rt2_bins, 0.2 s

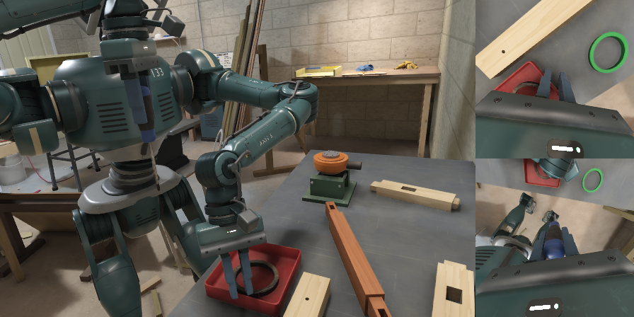R 312 -60 1128, 0 0 -100, 72 -69 0, 28. L 482 -16 834, 29 -11 -95, -40 -91 -2, 16. Base. Camera 837 -253 1227, -76 55 -34, 61 78 -10

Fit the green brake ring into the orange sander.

0 128 128 128 128 128 128 254 142 94 128 127 128 119 219 128 128 128
